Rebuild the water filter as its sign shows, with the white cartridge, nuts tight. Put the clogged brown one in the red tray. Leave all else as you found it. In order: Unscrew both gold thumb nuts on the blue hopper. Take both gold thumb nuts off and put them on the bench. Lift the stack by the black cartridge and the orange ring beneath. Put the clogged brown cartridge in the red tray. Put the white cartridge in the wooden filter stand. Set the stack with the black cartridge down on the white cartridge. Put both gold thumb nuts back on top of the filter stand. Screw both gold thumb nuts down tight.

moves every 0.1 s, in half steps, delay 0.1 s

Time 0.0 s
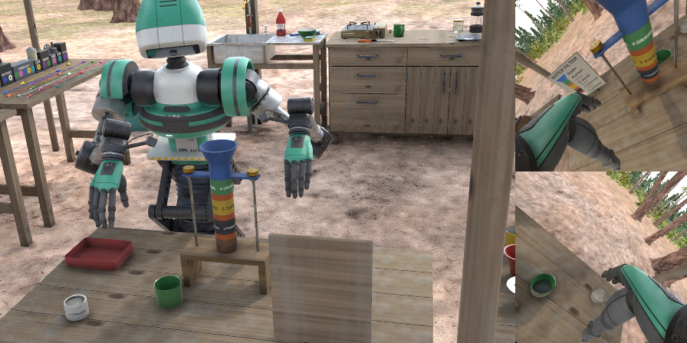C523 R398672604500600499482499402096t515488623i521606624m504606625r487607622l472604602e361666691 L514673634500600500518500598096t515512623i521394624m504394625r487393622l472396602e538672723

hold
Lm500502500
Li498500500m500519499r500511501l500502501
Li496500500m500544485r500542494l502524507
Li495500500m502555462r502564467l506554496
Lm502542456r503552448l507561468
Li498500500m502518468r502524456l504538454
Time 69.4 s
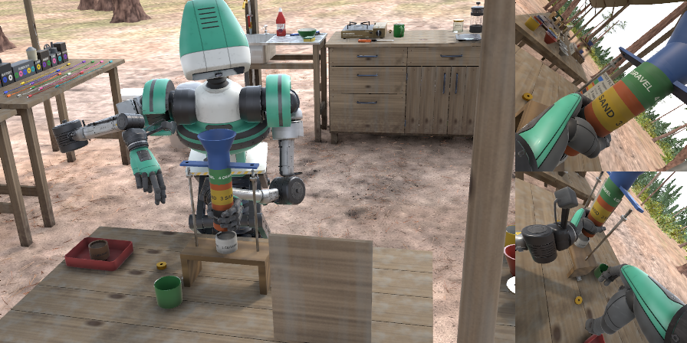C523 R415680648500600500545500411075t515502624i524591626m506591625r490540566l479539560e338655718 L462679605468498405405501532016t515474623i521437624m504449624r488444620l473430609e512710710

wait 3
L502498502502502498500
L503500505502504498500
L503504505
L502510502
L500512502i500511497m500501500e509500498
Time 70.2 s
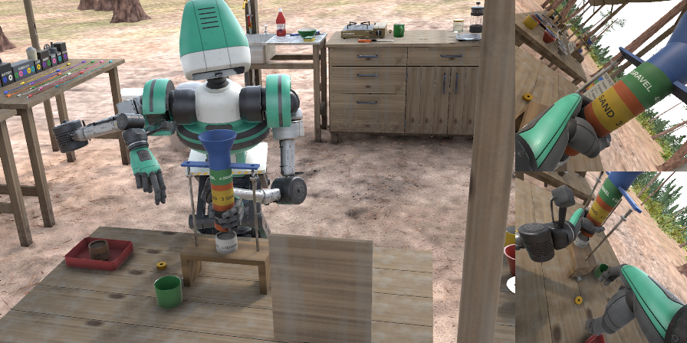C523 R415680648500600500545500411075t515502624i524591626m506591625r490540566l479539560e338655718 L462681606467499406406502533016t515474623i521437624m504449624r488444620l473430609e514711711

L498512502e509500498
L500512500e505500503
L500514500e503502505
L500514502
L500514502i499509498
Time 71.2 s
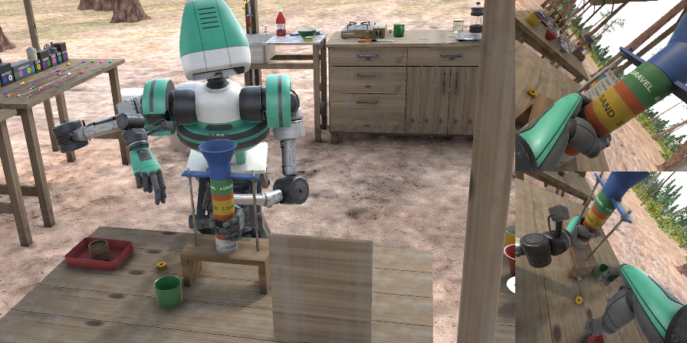C523 R415680648500600500545500411075t515502624i524591626m506591625r490540566l479539560e338655718 L462687606466499406406502534016t516474623i521438624m504448624r488444620l473430609e516711712

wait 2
L500506502498500502500t500487497i500505499m500501500r500501500l500501500
L500504502t499500500i500499500m500500501r500501500l500499500
L500504500500500500500t500501500m500499500r500499500
L500502500t500501500i500499500m500498499r500498500l500498500
L500502502t499500500i500499500m500498499r500497500l500497500
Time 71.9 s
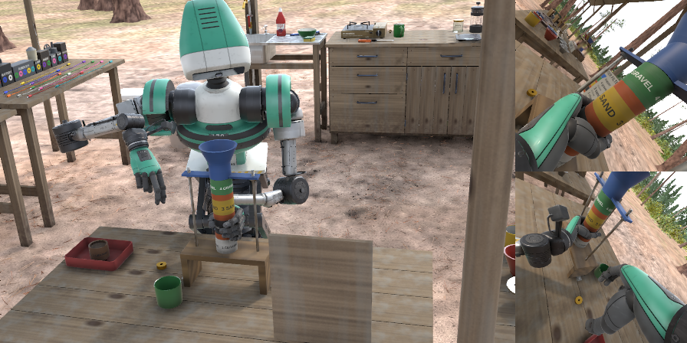C523 R415680648500600500545500411075t515502624i524591626m506591625r490540566l479539560e338655718 L462687606466499406406502534021t516477623i521436624m504447625r488444620l473429609e516711712

Lt499501500i500498500m500497500r500497500l500497500
L501500504t499508501i500490501m500487501r500491500l500494500
L503500507t499516501i500481501m500478501r500478501l500489501
L503500507t499521501i500475501m500475501r500480502l499483500
L502500509t500519500i500480500m500475500r500479501l499483498
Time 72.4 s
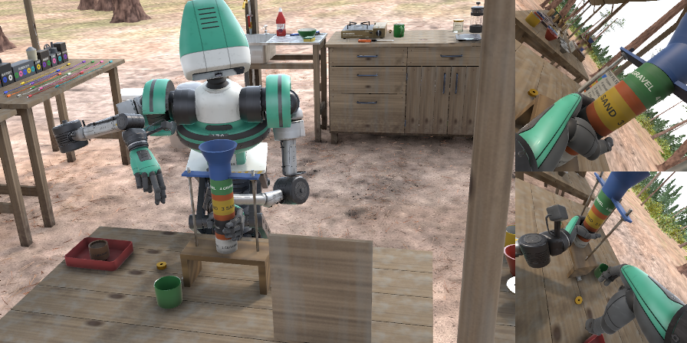C523 R415680648500600500545500411075t515502624i524591626m506591625r490540566l479539560e338655718 L463687607466499406406502534048t515488624i521421625m504430625r488427621l473418609e516711712

L504500511t500510500i500491500m500482500r500484500l500491498
L505500513t500502500i500499500
L505498515t500497500
L506498520
L510500531
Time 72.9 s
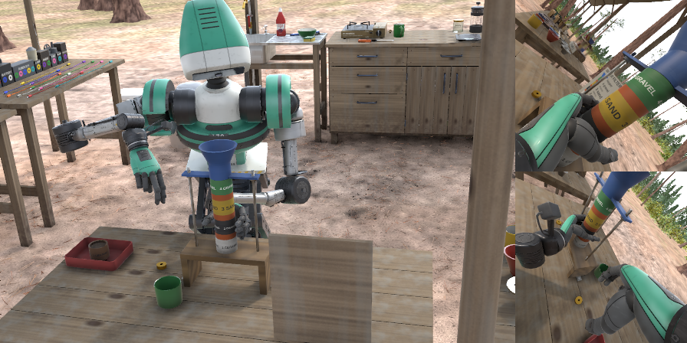C523 R415680648500600500545500411075t515502624i524591626m506591625r490540566l479539560e338655718 L464687610466498406406502534077t515500624i521408625m504408626r488408622l473406607e518712715

L516500542
L521500557
L525500568e540506545
L522500564e541502541
L516500550
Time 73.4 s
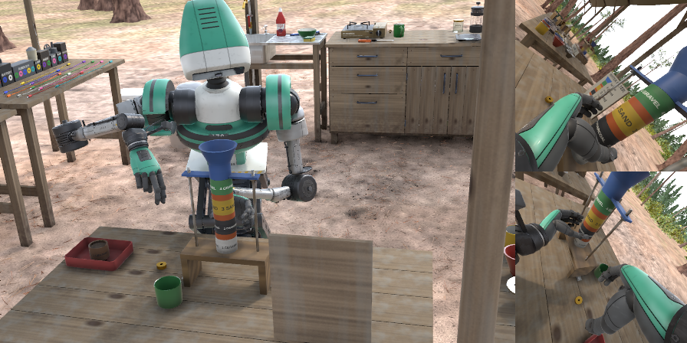C523 R415680648500600500545500411075t515502624i524591626m506591625r490540566l479539560e338655718 L469688625466499406406502534076t515499624i521408625m504408626r488408622l473406607e527714726

L509500526
hold
L500500500
hold
hold
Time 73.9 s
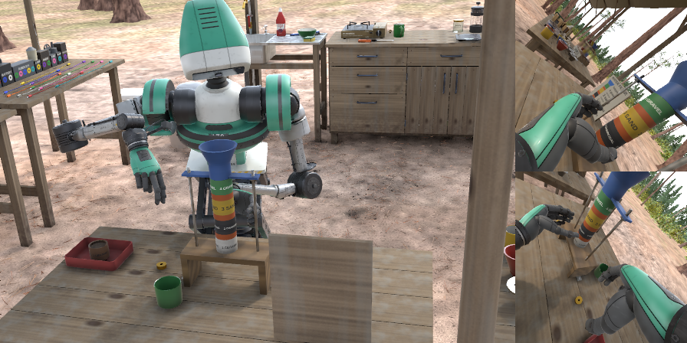C523 R415680648500600500545500411075t515502624i524591626m506591625r490540566l479539560e338655718 L471688630466498406406502534076t515499624i521408625m504408626r488408622l473406607e528714729

hold
L502500500
L502502498
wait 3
Li500499500m500501500
Lt500503500i498496500m500513497r500507499l500502501
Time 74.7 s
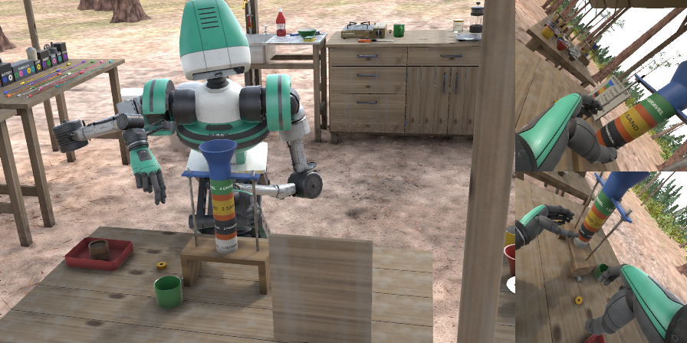C523 R415680648500600500545500411075t515502624i524591626m506591625r490540566l479539560e338655718 L471688629466498406406502534076t515499624i521408625m504408626r488408622l473406607e529714729

Lt500508500i496491500m501536482r500526492l502520503
Lt500512499i495489498m501543463r501546471l506547491
Lt500510499i496492498m502533454r502543450l507553465
Lr502525456l504532451
Lr501506474l501509465
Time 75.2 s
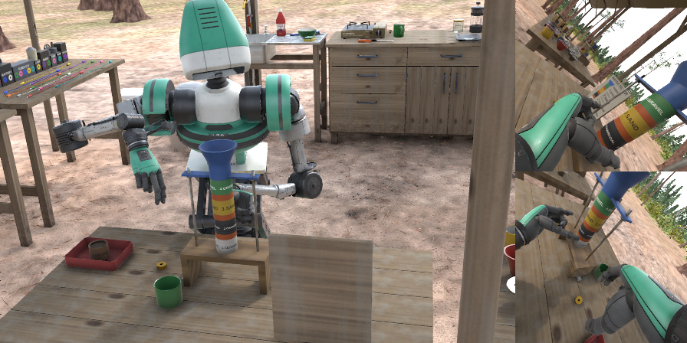C523 R415680648500600500545500411075t515502624i524591626m506591625r490540566l479539560e338655718 L471688629466498406406502534070t515512623i516398625m506456579r490460575l479463577e529714729

Ll499497485
Lm500500499r500499497l500500497
Ri500501500m500499500 Ll501500498
Rt500497500i498504500m499487497 Lr500500499l501500498
Rt500492501i495509500m498465482
Rt500488500i493512499m499459463
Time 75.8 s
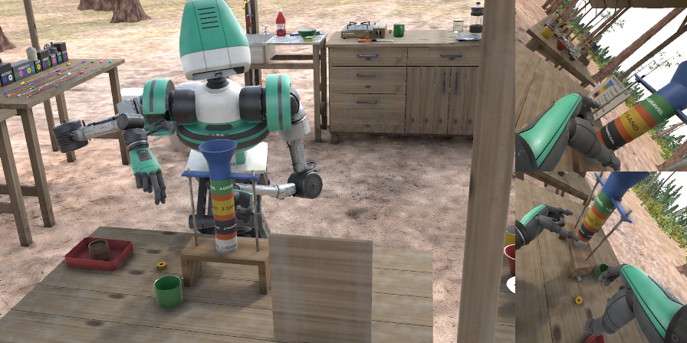C523 R415680648500600500545500411074t515501624i523593626m506588625r490540566l479539560e338655718 L471688629466498406406502534070t515512623i515397625m506457575r490459566l479462561e529714729

Rt500490499i493509498m501468454 Ll500500499
Ri496505498
Rt500497499
hold
Rm500500499
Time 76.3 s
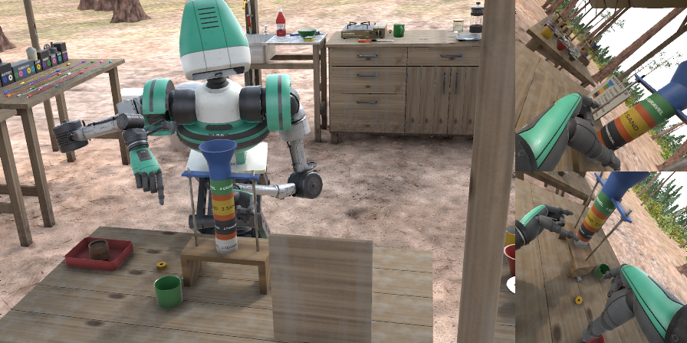C523 R415680648500600500545500411072t515488623i515606623m506543575r490540566l479539560e338655718 L471688629466498406406502534070t515512623i515397625m506457575r490460566l479461560e529714729

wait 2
R500504500500502500500t500506502i500494502 L508500500503504495500t500499500i500502500
R500510498500504500500t500512502i500486502 L518500500506508489500t500493501i500507501
R501516496500506500500t500516501i500483501 L531500500509514484500t500488501i500512500
R501520494500508500500i500487500 L541500498513518478500t500485501
R501524494500508500500t500508499i500489500 L545502499515520475500t500487500
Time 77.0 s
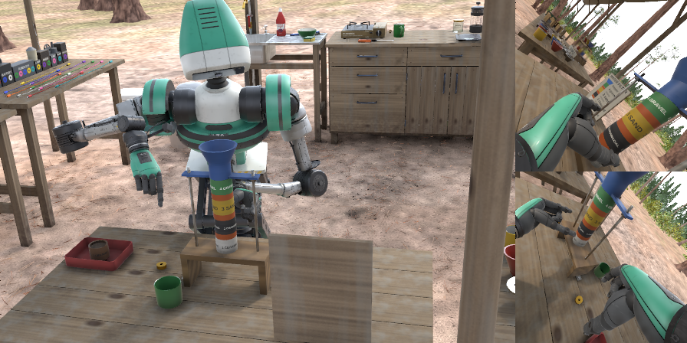C523 R415683647500600500542501409050t515501625i515590625m506543574r490540566l479539560e338656718 L475689629459507409409509541055t515503624i515409627m506457575r490460566l479461560e539711730

R501524494498508500500t500510499i500494500 L545500499516520473500t500488500i500506499e587460502
R499524494498510500500t500507500i500494500 L545500499516520473500t500489500i500511500
R500524492500510500500t500506500i500495500 L546500497516520473500t500495500i500507500m500500499
R500524492500510500500t500504500 L544502497516520473500t501484499i501516499m500500497r500500498l500499498
R501524494500510500500t500499500i500499500e503502496 L542502496516520473500t500498500i500503500m500500499r501500500l500499500
